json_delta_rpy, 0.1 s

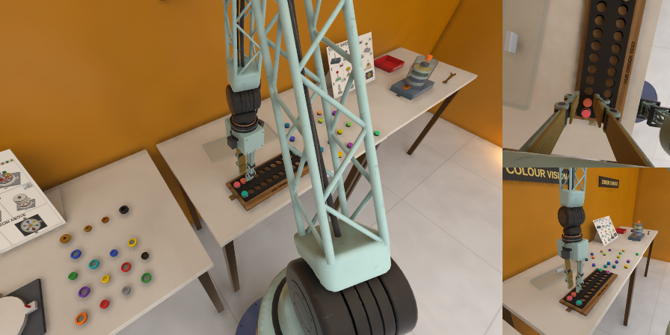R 543 -164 930, 0 -1 -100, -100 0 0, 38. Camera 43 165 1645, 53 -38 -76, -58 -81 0

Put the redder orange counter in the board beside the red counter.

{"arm": {"position": {"x": 7.4, "y": -23.1, "z": -0.2}}}
